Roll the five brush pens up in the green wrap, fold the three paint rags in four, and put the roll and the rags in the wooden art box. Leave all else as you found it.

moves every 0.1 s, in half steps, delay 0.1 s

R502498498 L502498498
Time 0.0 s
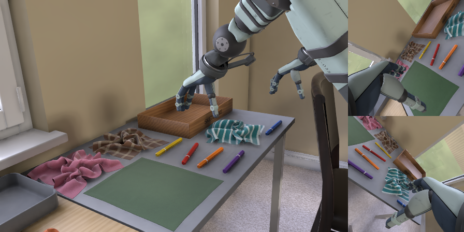C519 R585571495500600500429500571081t513490603i518589604m503590605r489590602e666500481 L513563443500600501571501429080t513510603i518411604m503411605r489410602e538492360

R502492498 L502494498
R500480498e498482500 L500480498e500482502
R500464498e496464502 L500462498e498466502
R500452498e498456500 L502450498e500456502
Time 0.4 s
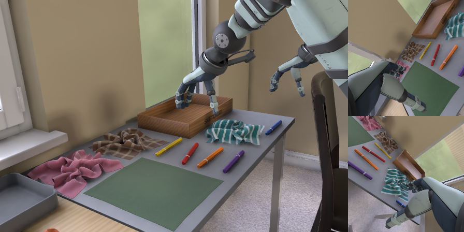C519 R585568495500600499429500571081t513490603i518589604m503590605r489590602e666498481 L513560443500600501571501429080t513510603i518411604m503411605r489410602e539491360

R502448498e500458498 L502450498e502458502
R502452498e498460498 L500454498e500460502
R502464498e496462502 L500464498e496462504
R500480498e492470506 L502478498e494470506
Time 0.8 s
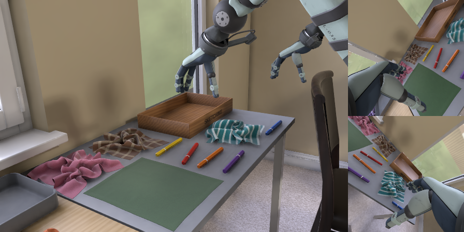C519 R585557495500600500429500571081t513490603i518589604m503590605r489590602e667489481 L513550443500600501571501429080t513510603i518411604m503411605r489410602e539481360

hold
hold
R502498498
hold
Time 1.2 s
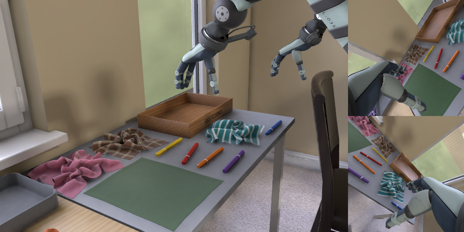C519 R585556495500600499429501571081t513490603i518589604m503590605r489590602e666485482 L513549443500600501571501429080t513510603i518411604m503411605r489410602e538477360

hold
B503502503
B512509510
B524518520
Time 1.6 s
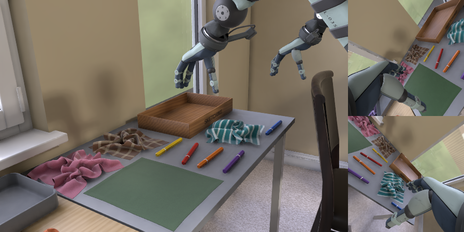C519 R584556495500600500429500570081t513490603i518589604m503590605r489590602e665485482 L512548443499600501571501430080t513510603i518411604m503411605r489410602e538477360

L488506498 B535527529
B542532535
B544534537
B541532535
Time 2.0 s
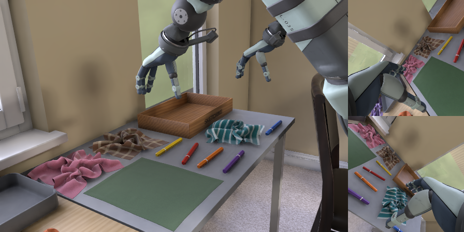C519 R552556492501600500423501563081t513490603i518589604m503590605r489590602e639485486 L486549434500600501577500437080t513510603i518411604m503411605r489410602e522478354

B535527529
B525519520
B512509510
hold
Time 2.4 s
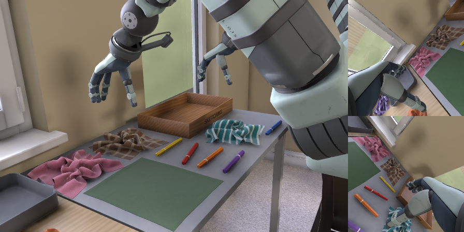C519 R526556487501600500418501557081t513490603i518589604m503590605r489590602e611485488 L465549423500600501582500443080t513510603i518411604m503411605r489410602e506477346

hold
hold
hold
hold
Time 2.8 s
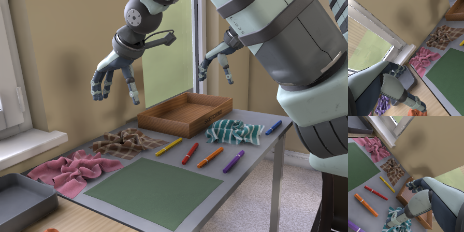C519 R528555487500600500418500557081t513490603i518589604m503590605r489590602e610485488 L467548424499600501582501443080t513510603i518411604m503411605r489410602e505477346

hold
hold
hold
hold
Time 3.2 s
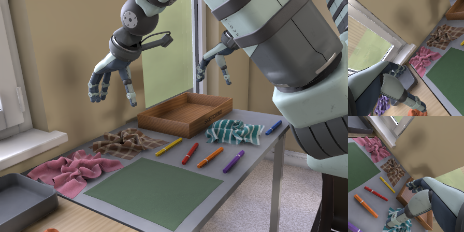C519 R527556487500600500418500557081t513490603i518589604m503590605r489590602e609485488 L466548424500600501582501443080t513510603i518411604m503411605r489410602e505478346

R500514498t500501500i500499500m500499500r500499500
R498534498t500504501i500496501m500496500r500496500
R498550496t500504501i500495501m500495500r500495500
R500560496t500506501i500494501m500495500r500495500
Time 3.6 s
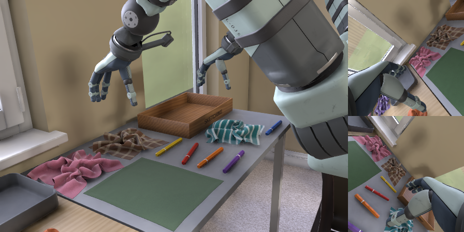C519 R527562487500600500418500557081t513492604i518585605m503586605r490586602e607487490 L466548424500600501582501443080t513510603i518411604m503411605r489410602e505478346

R500570494500502500500t500506500i500494500m500495500r500495500
R498578496t500506500i500495500m500495500r500495500
R498584496t500505500i500496500m500495500r500495500
R498588494t500505500i500495500m500495500r500495500
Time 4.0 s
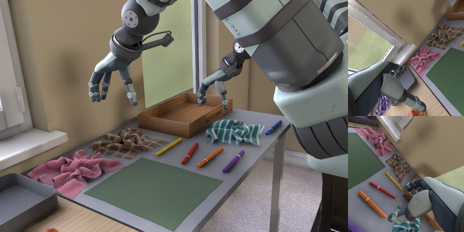C519 R526577486501600499418501558068t513499604i518579605m503581605r490581602e601490492 L466548424500600501582501443080t513510603i518411604m503411605r489410602e505478346

R498590494502502500500t500506500i500495500m500495500r500495500e451550522
R498588496t500505500i500496500m500495500r500495500e451554520
R498582496t500505500i500495500m500495500r500495500
R500576496t500505500i500495500m500495500r500495500
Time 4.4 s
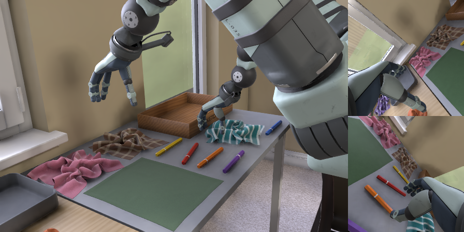C519 R525597485501600500419501559057t513505604i518574605m503575605r490575602e590501496 L466548424500600501582501443080t513510603i518411604m503411605r489410602e505478346

R500566496t500505500i500495500m500495500r500495500
R500556498500502502500t500505500i500495500m500495500r500495500
R500542496t500504500i500495500m500495500r500495500
R500528498t500504500i500495500m500495500r500495500
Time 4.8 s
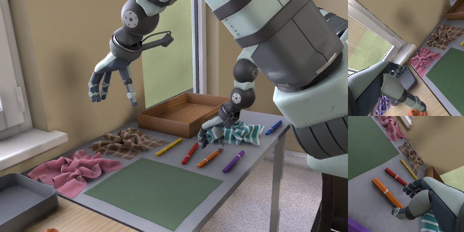C519 R525611485500600500419500559045t513511604i518567605m503569605r490569602e582510498 L466548424500600501582501443080t513510603i518411604m503411605r489410602e505478346

R502512498t499500500i500499500m500498500r500496500
R502502498t500507499i500496499m500498499
Rt500501500i500499500m500499500
Rt500501500i500499500
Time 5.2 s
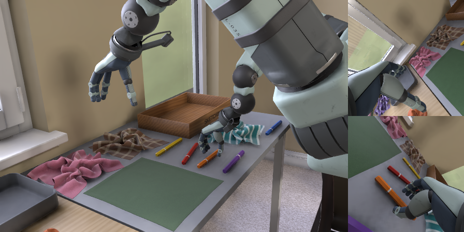C519 R525613485500600500419500559037t512515604i517563605m504565605r490564602e581513498 L466548424500600501582501443080t513510603i518411604m503411605r489410602e505478346

Rt501507499i500496500m500497500
Rt500500501i500501500m500499500
R500496498t500499500i500501500
hold
hold
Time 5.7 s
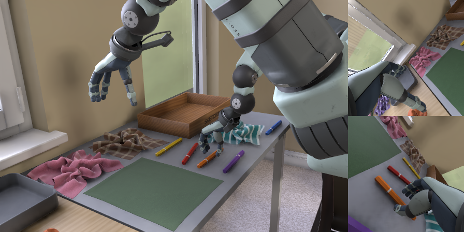C519 R525613485500600500419500559034t513517605i517563605m504564605r490564602e581513498 L466548424500600501582501443080t513510603i518411604m503411605r489410602e505478346

hold
hold
R502502498
R502504498
R502506498
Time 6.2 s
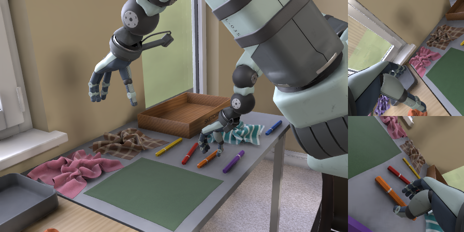C519 R525614484500600500419500559036t513515604i517563605m504564605r490564602e581513498 L466548424500600501582501443080t513510603i518411604m503411605r489410602e505478346

R502506500
R502506500
R500504500
R500504498
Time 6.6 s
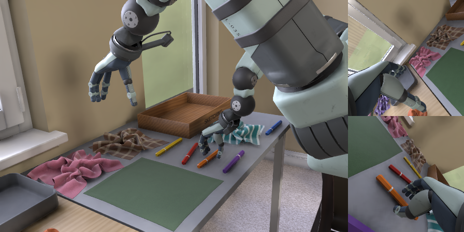C519 R525615485500600500419500559036t513515604i517563605m504564605r490564602e580514498 L466548424500600501582501443080t513510603i518411604m503411605r489410602e505478346

R502506498
R502506498
R502506498
R502506498
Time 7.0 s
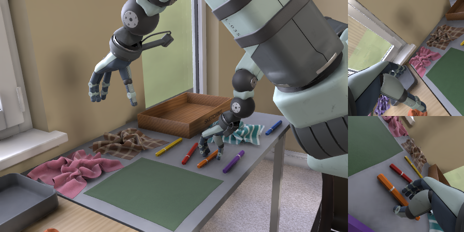C519 R525617485500600500419500559036t513515604i517563605m504564605r490564602e579515498 L466548424500600501582501443080t513510603i518411604m503411605r489410602e505478346

R502506500
R502498498
R502498498
hold
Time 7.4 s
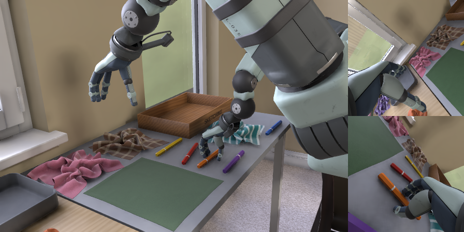C519 R525617484500600500419500559036t513515604i517563605m504564605r490564602e579516498 L466548424500600501582501443080t513510603i518411604m503411605r489410602e505478346

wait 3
Rr500499500
Rt500504500i500496500m500496500r500496500
Rt500505500i500495500m500495500r500495500
Rr500495500
Rt500504500i500495500m500495500r500495500
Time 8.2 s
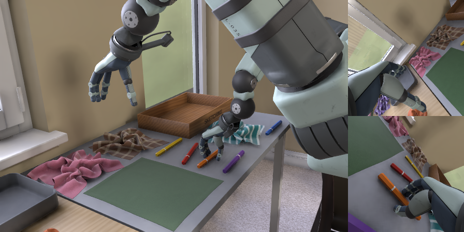C519 R525617484500600500419500559031t513517604i517560605m504561605r490561602e579516498 L466548424500600501582501443080t513510603i518411604m503411605r489410602e505478346

Rt500503500i500495500m500495500r500495500
Rt500503500i500495500r500495500
Rt500503500i500495500m500495500r500495500
Rt500504500i500495500m500495500r500495500
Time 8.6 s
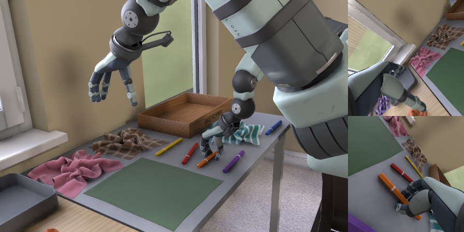C519 R525617484500600500419500559020t513521604i517554605m504555605r490554602e579516498 L466548424500600501582501443080t513510603i518411604m503411605r489410602e505478346

Rt500504500i500495500m500495500r500495500
Rt500504500i500495500m500495500r500495500
Rt500504500i500495500m500495500r500495500
Rt500499500i500499500m500495500r500494500
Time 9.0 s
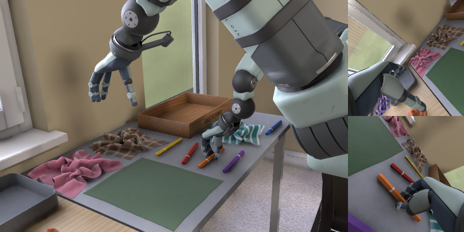C519 R525617484500600500419500559013t513524604i517550606m504550605r490549602e579516498 L466548424500600501582501443080t513510603i518411604m503411605r489410602e505478346

Rt500505499i500497499m500500499r500499499
Rt501510497i500496498m500500499r500498499
Rt501515496i500494498m500500499
R500500500m500498499r500499500
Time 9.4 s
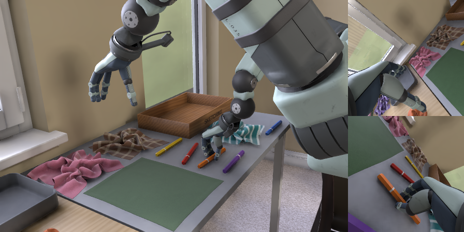C519 R525617484500600500419500559012t513524605i518548605m504548605r489547602e579516498 L466548424500600501582501443080t513510603i518411604m503411605r489410602e505478346

Ri500493498m500497499
Rr500498499
Rt500512497
hold
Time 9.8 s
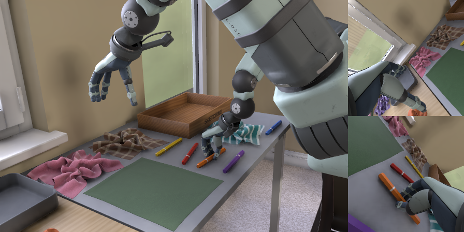C519 R524617485500600500419500559010t513525604i518548606m503548605r489547602e579516498 L466548424500600501582501443080t513510603i518411604m503411605r489410602e505478346

hold
R500490496
R498474492
R492466486502498500500
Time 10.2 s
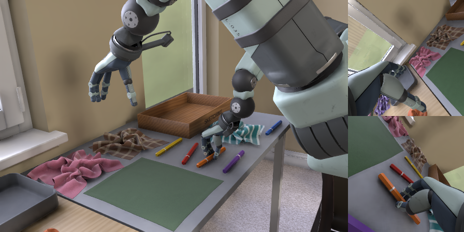C519 R524616484500600500419500559010t513525605i518548606m503548605r489547602e579515498 L466549424500600501582501443080t513510603i518411604m503411605r489410602e505478346

R487466480
R479472469500498500500
R469478455
R460484443500498500500
